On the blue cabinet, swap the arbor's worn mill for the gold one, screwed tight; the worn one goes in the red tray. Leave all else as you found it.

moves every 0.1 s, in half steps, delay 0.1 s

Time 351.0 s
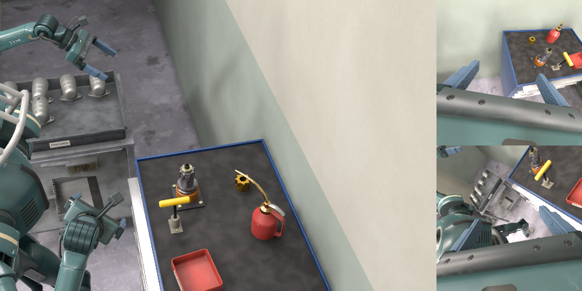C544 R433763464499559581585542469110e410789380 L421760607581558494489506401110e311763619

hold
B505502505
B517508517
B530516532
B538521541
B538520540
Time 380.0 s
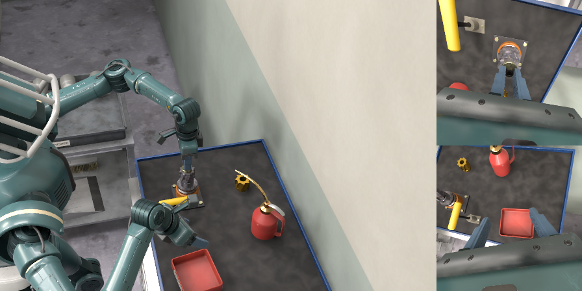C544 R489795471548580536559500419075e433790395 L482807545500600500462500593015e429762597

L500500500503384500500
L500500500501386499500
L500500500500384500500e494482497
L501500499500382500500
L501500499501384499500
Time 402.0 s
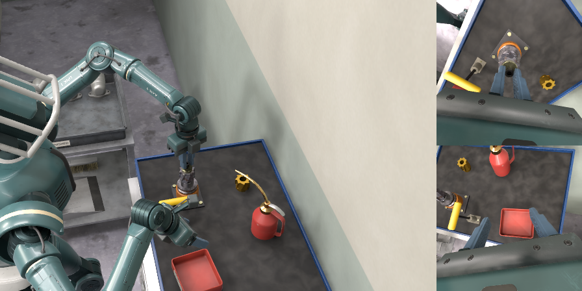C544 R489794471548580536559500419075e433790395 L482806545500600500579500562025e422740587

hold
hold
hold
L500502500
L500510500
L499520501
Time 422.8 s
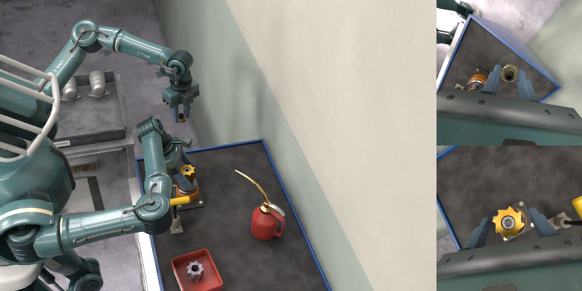C544 R483818545552585497494500400075e463775472 L476800591499600500579500562032e406740615

R490448499
R491438486500496500500e494448483 L501500487
R495432465500490500500e495442456 L502500469
R500434436501484499500e499456421 L506502442
R504446415500478497500 L508502419
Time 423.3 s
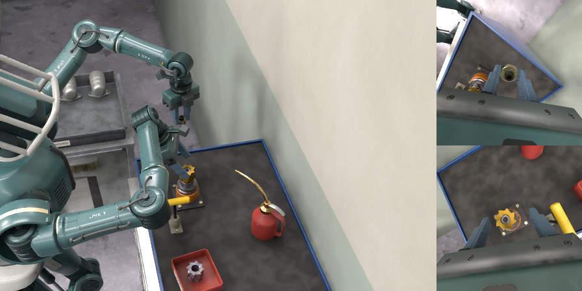C544 R482801536553585502503500400075e462764463 L477800583500600500579500562032e408739612

R510458404501474496500 L511504405
R510468401501472496500 L511504402
R508478397500472497500 L512504401
R508488397500474497500 L512502401
R509494395501474496500 L511502405
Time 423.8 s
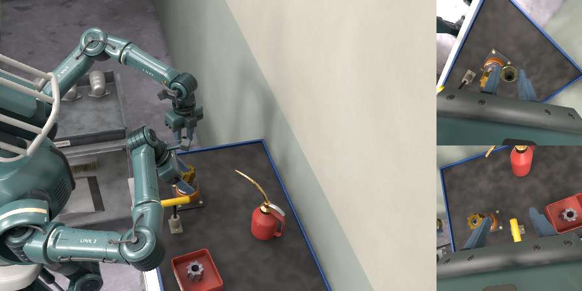C544 R484795512554583515525501403075e458766430 L480801560499600500579500562032e417738598

R509498395501472496500 L508504414
R508500394500472497500 L506512436
R507500395500472497500 L505520463
R507498398500474497500 L501526484
R508498402500474497500 L501526496
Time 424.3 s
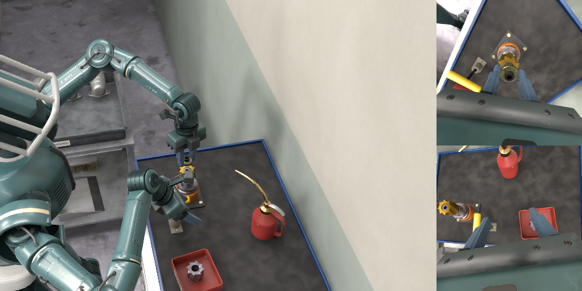C544 R487795484551581529549501413075e439775400 L482805545499600500579500562032e422740589

R506500419500478497500 L500524500
R503500442500484497500 L499520501
R502500469 L500516503
R503500489500498500500 L500512503
L500510500
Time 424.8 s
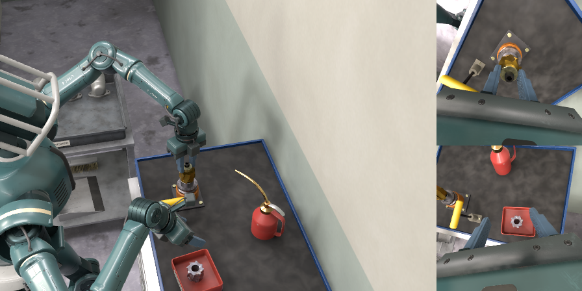C544 R488795471548580535559500419075e427778391 L482810545499600500579500562032e423741589

hold
hold
L500500500500500500510
L500500500500500500507
hold
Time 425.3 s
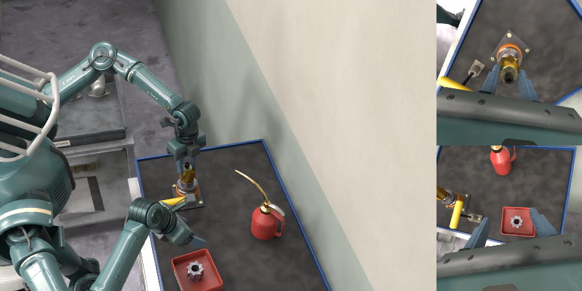C544 R488795471548580535559500419075e427778391 L482811545499600500579500562039e423741589

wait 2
L500492500
L500480500
L500476500
L500480500
hold
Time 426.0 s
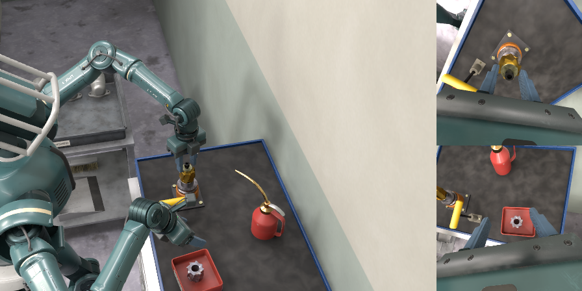C544 R488795471548580535559500419075e427778391 L482807545499600500579500562039e422740589

hold
L500500500500500500484
hold
hold
hold
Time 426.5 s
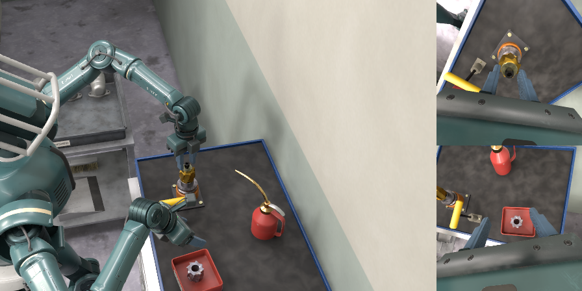C544 R488795471548580535559500419075e427778391 L482806545499600500579500562023e422740589

L500500500500500500488
L500500500500516500500
L500500500500538500500
L500500500500570500500
L500500500499596501494
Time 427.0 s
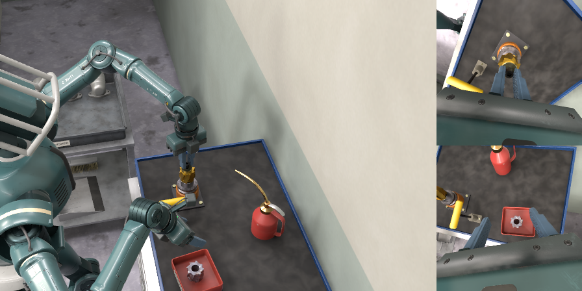C544 R488795471548580535559500419075e427778391 L482806545500600500589500547016e423742590

L499500499499612501500
L499500499497614500500
L499500499497616500500e506516511
L499500499499616501500
L496500499499616501500
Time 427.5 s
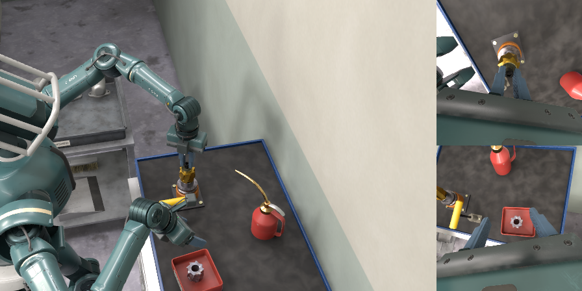C544 R488795471548580535559500419075e427778391 L482806545500600501581501441016e425747593

L496500499499614501500
L496500499499616501500
L496500499499616501500
L494500500499616501500
L496500501499614501500
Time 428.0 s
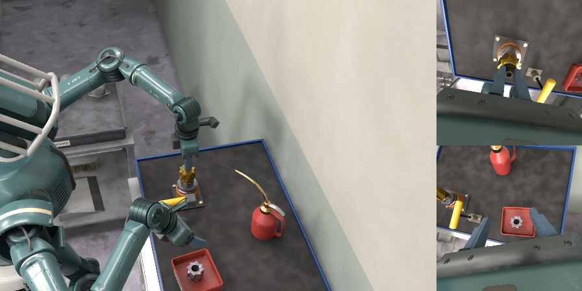C544 R488795471548580535559500419075e427778391 L483807545500600501500501400016e427753596

L496500501499616501500
L496500501499614501500e503512506
L496500501499616501500
L496498501499616501500
L497498503500616503500
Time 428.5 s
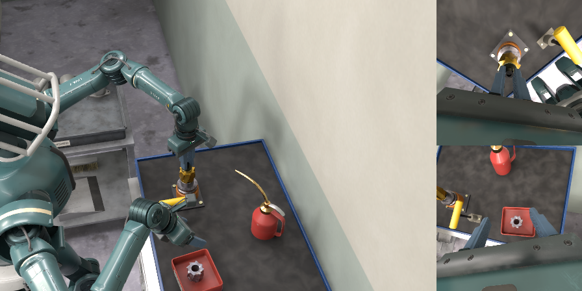C544 R488795471548580535559500419075e427778391 L482807545500600500409500459016e428757597

L497498503500614503500
L497498503499616501500
L499498504499616501500
L499498504500614500500e501508501
L500498503500614500500
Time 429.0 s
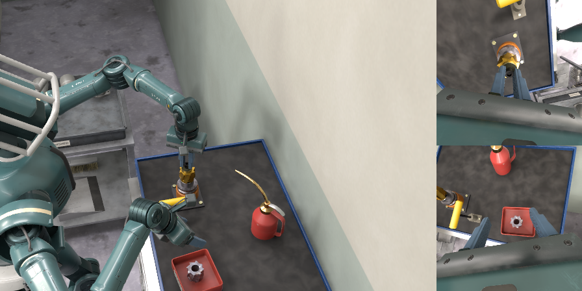C544 R488795471548580535559500419075e427778391 L482807545499600500413499548016e429761598

L500498503500616500500
L500498503499616499500
L500498503499618499500
L501498501500614500500
L501498501500598500500
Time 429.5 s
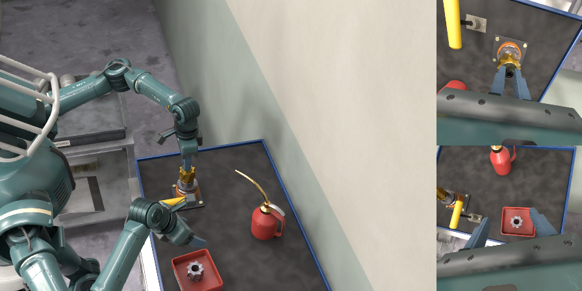C544 R488795471548580535559500419075e427778391 L482807545499600500508500600016e430764598

L501498501500576500500e500500500
L500498500500544500500
L500498500500518500500
hold
hold
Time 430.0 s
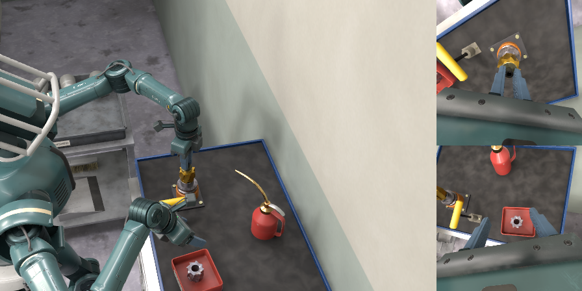C544 R488795471548580535559500419075e427778391 L482807545499600501543500590016e430764598

hold
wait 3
L500496500500466500510
L500496500500430500507
L500498500500404500500
L500502500500392500500
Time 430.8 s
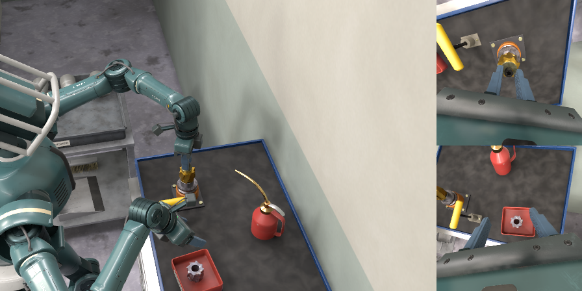C544 R488795471548580535559500419075e427778391 L482806545500600500503500600023e430763598

L500502500500386500500
L500502500501384501500e496486499
L500500500501384501500
L500498500501384499500
L500500500501384499500
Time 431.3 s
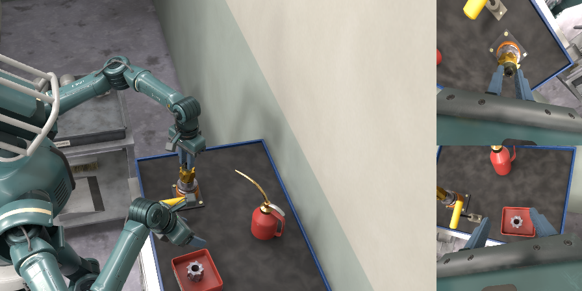C544 R488795471548580535559500419075e427778391 L482806545500600500410500544023e429760598

L500500500500384500500
L500500500500386500500e496482496
L500500500503384500500
L499500499503384500500
L500500500500384500500
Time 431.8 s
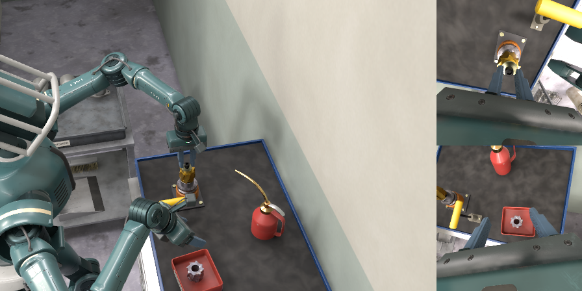C544 R488795471548580535559500419075e427778391 L482806545499600501412500453023e428756597

L500500500500384500500
L499500501500382500500
L500500500503384500500e493478493
L500500500503384500500
L500500500501386499500
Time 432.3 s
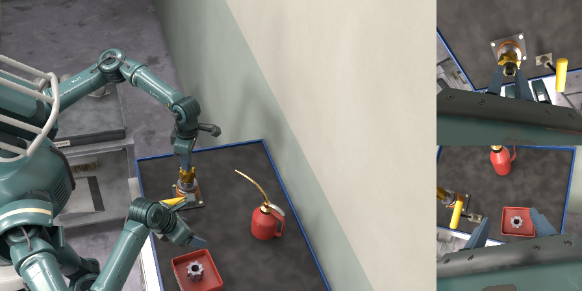C544 R488795471548580535559500419075e427778391 L482806545499600500506500400023e427752595

L500500500500384500500
L500500500500384500500
L500500500503386500500
L500500500503386500500e491474486
L500500500501384501500
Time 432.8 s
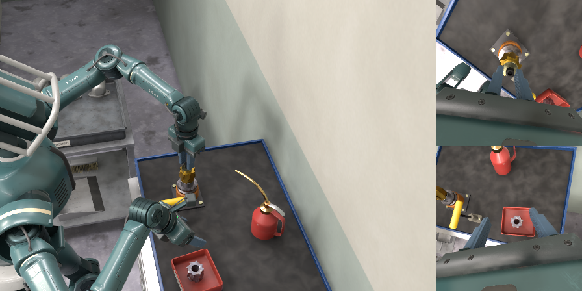C544 R488795471548580535559500419075e427778391 L482807545499600500584501446023e425747593

L500500500500384500500
L500500500501386499500
L500500500503396500500
L500500500501418501488
L500500500500468500500
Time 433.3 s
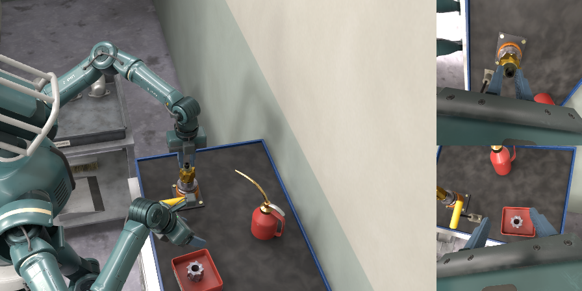C544 R488795471548580535559500419075e427778391 L482806545499600500592501539016e423742590

L500500500500524500500
L499500499499572501500
L499500499497602500500
L497500500497614500494
L497500500499616501500
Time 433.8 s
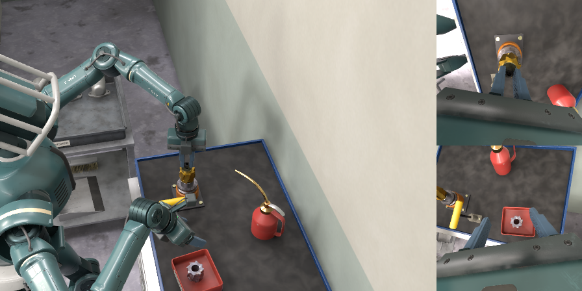C544 R488795471548580535559500419075e427778391 L482807545500600500594500466015e425746593

L497500500499616501500
L497500500499616501500e506516508
L497500500499616501500
L497500500499618501500
L497498500497618500500
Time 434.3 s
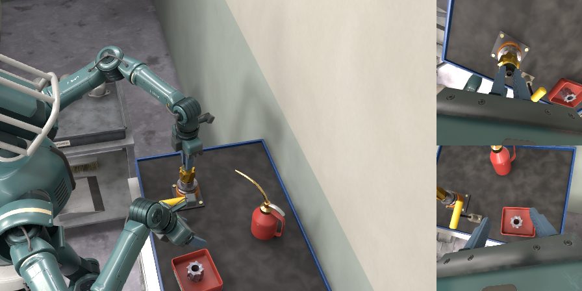C544 R488795471548580535559500419075e427778391 L482807545499600500517501402015e427751595

L496498501497616500500
L496498501499616501500
L496498501499616501500
L496498501499616501500e503512503
L496498501499616501500
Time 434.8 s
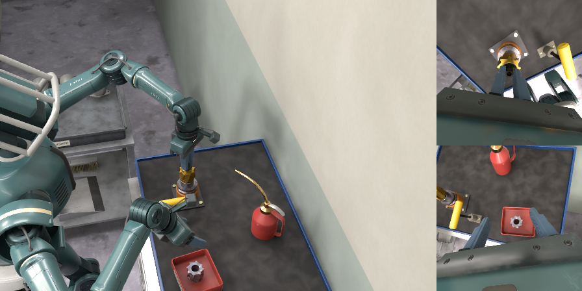C544 R488795471548580535559500419075e427778391 L482807545500600500431500428015e428756597

L497498503500616500500
L497498503499616501500
L497498503499616501500
L497498503500616500500
L497498503500614500500
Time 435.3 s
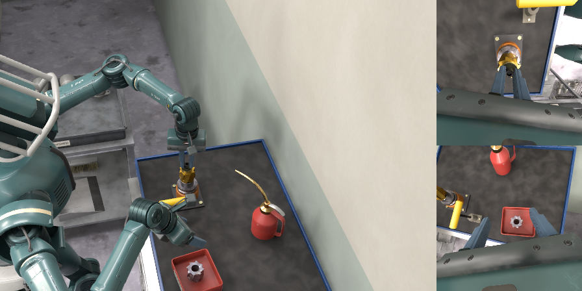C544 R488795471548580535559500419075e427778391 L482807545500600500406500533015e429760598

L499498501500616500500e503508500
L500498503499618501500
L500498503499616501500
L500498503500614500500
L500498503499616499500
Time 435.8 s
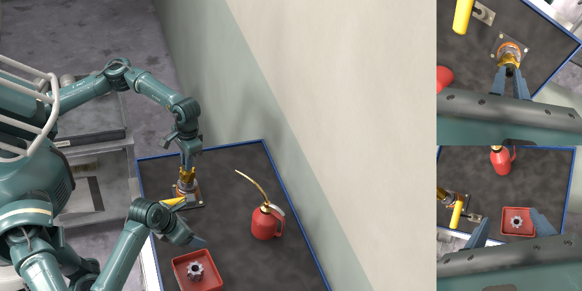C544 R488795471548580535559500419075e427778391 L482807545499600500471500596015e430763598

L500498500499616499500
L500498500500612500500
L500498500500590500500
L500498500500562500500e500498500
L500498500500534500500
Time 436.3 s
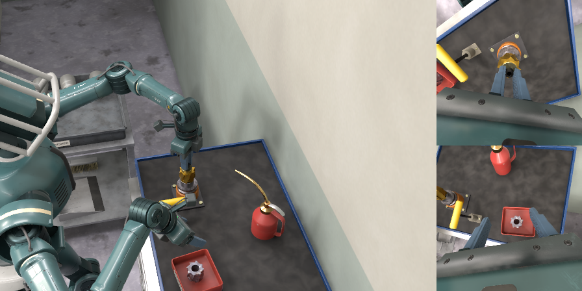C544 R488795471548580535559500419075e427778391 L482807545499600500553500585015e431765598

hold
hold
hold
L500498500500480500510
L500498500500454500508
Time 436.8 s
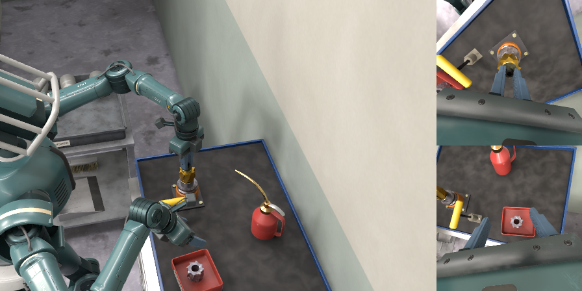C544 R488795471548580535559500419075e427778391 L482807545500600500550500587020e430765598

L500498500500424500500
L500500500500400500500
L500500500500386500500
L500500500500384500500
L500502500501384501500e496486499
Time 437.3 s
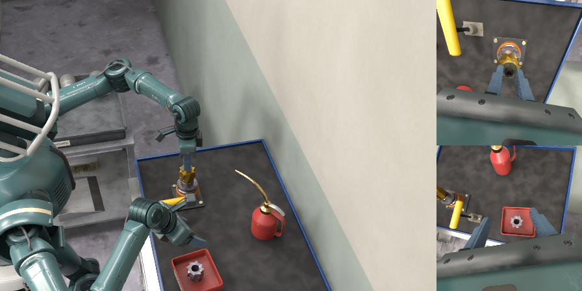C544 R488795471548580535559500419075e427778391 L482807545500600500460500592023e430763598

L500502500501386501500
L500500500503384500500
L500500500501384499500
L500500500501386499500
L499500501500386500500
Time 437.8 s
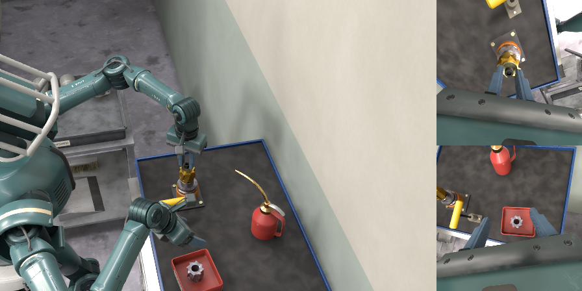C544 R488795471548580535559500419075e427778391 L482807545500600500401499513023e429760598

L500500500500386500500e494480497
L500500500500384500500
L500498500503384500500
L500500500501382501500
L500500500500384500500
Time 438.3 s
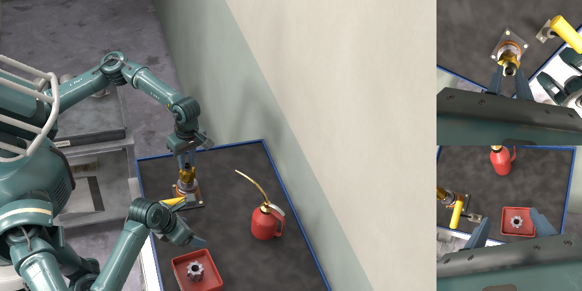C544 R488795471548580535559500419075e427778391 L482807545499600500431500427023e428756597

L500500500501384499500
L500500500503384500500
L500500500501384501500e494480492
L500500500500386500500
L500500500501386499500
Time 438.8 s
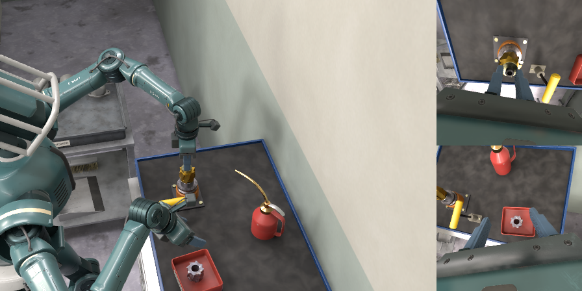C544 R488795471548580535559500419075e427778391 L482807545499600500528500404023e426751595

L499500499503384500500
L500500500501386501500
L500500500500384500500
L500500500501384499500e490474487
L499500501503384500500
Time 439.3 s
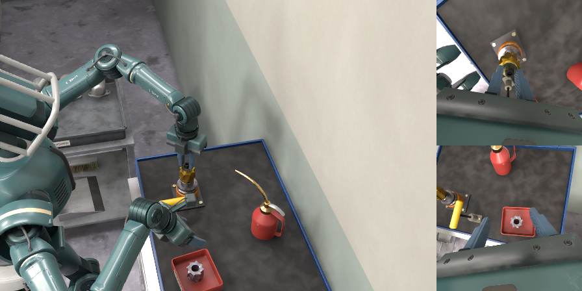C544 R488795471548580535559500419075e427778391 L482807545500600500597500477023e425746593

L500500500501390501500
L500500500500410500500
L500500500500440500488
L500500500500488500500
L501500501500532500500
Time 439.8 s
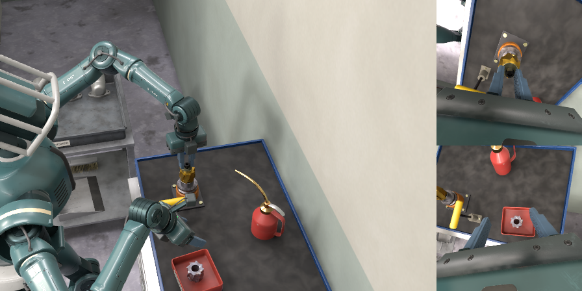C544 R488795471548580535559500419075e427778391 L482807545500600500592500539015e423743591

L499500499500574500494
L499500499499600501500
L499500499499612501500
L499500499497616500500
L497500500497618500500e506516511
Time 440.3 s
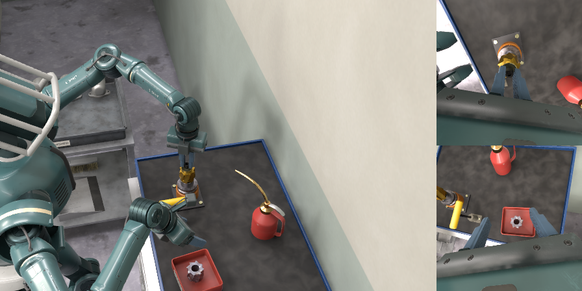C544 R488795471548580535559500419075e427778391 L482807545500600500590501457015e425748594

L496498499499618501500
L496498499500616500500
L496498499499616501500
L496498499499618501500
L494498500499618501500
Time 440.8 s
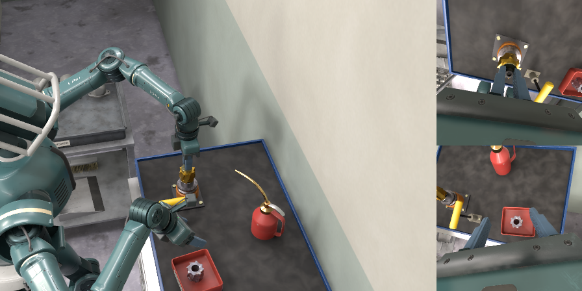C544 R488795471548580535559500419075e427778391 L482807545500600500507500400015e427752595

L496498501499616501500
L496498501499616501500
L496498501499616501500e503514506
L496498501499616501500
L497498503499616501500
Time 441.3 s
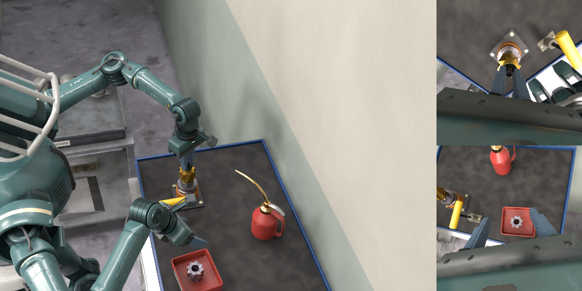C544 R488795471548580535559500419075e427778391 L482807545500600500412500452015e428757597

L497498503499616501500
L497498503499616501500
L497498503500616500500
L499498504500616500500e501506501
L499498504500616500500
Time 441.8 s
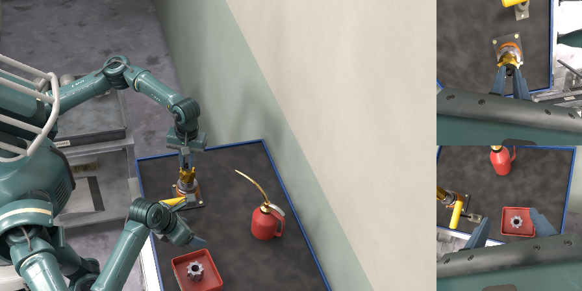C544 R488795471548580535559500419075e427778391 L482807545500600500415500552015e429761598

L500498503500616500500
L500498503500616500500
L500498503500616500500
L500498503500616500500
L501498501499616501500
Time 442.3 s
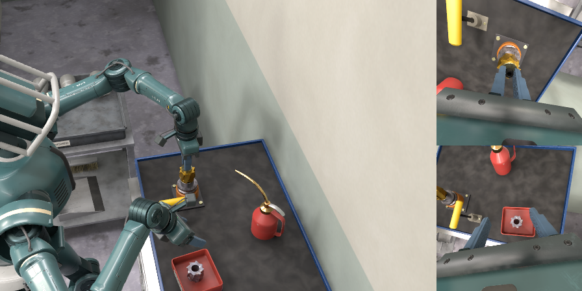C544 R488795471548580535559500419075e427778391 L482807545499600500502500600015e430764598

L501498501499610501500
L500498500499590499500
L500498500499564499500
L500498500500534500500
L500498500500512500500
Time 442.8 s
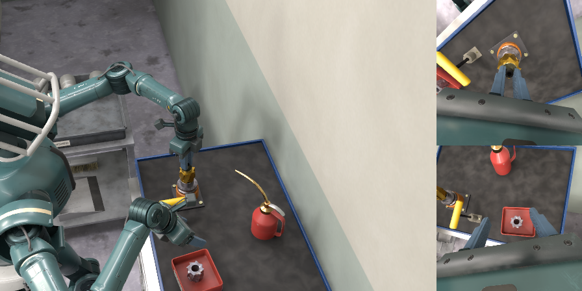C544 R488795471548580535559500419075e427778391 L482807545499600500558500582015e431766598

hold
hold
L501498499500478500510
L501498499500454500508e497490500
L500500500500424500500
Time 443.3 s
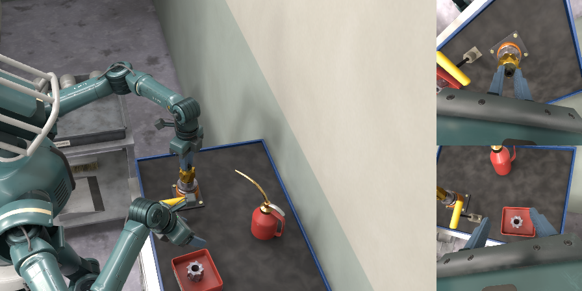C544 R488795471548580535559500419075e427778391 L482807545499600500545500589025e431765598

L499500501500400500500
L499500501501386501500
L500500500501386501500
L500500497501386499500
L500500500501384499500e496484499
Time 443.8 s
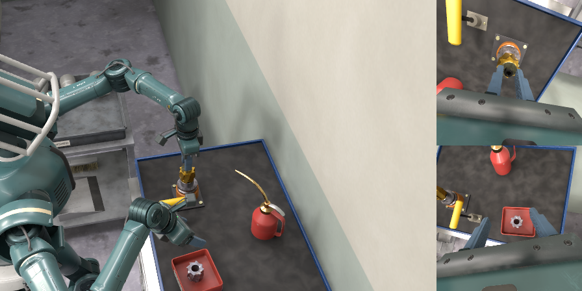C544 R488795471548580535559500419075e427778391 L482807545500600500451500587023e430763598

L499500501501384501500
L500500500500384500500
L501502499501386499500
L500500500501386499500
L500500500500384500500e496484499
